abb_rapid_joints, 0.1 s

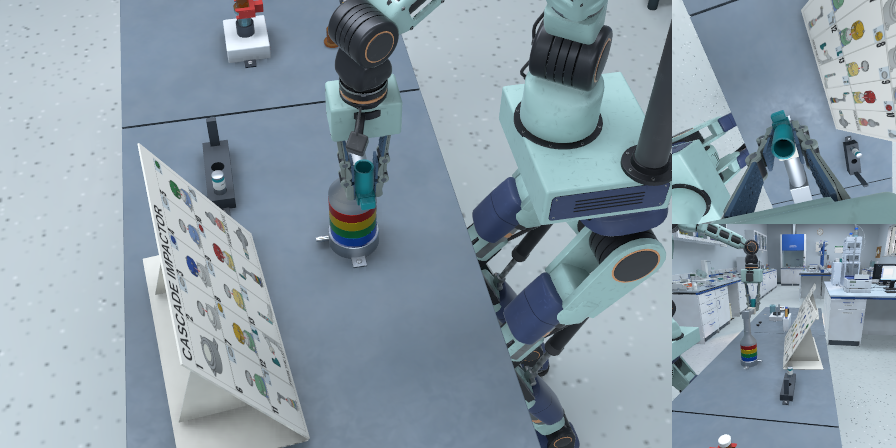R joints -53 10 -26 104 2 69 117, 400 198 1062, 0 -5 -100, 100 0 0, 27. Torso joints 321. Base. Camera 552 1170 2068, -7 -66 -74, -99 15 -3
MoveAbsJ [-53.0,9.9,-25.8,103.8,1.7,68.6,116.9], vmax, fine, tool0;
g_MoveTo 26.9;
Set_torso [320.9];
Set_base [0.0,0.0,0.0];

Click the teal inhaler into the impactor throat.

MoveAbsJ [-53.0,9.9,-25.8,103.8,1.7,68.6,117.0], vmax, fine, tool0;
g_MoveTo 0.0;
Set_base [-0.2,0.2,0.0];
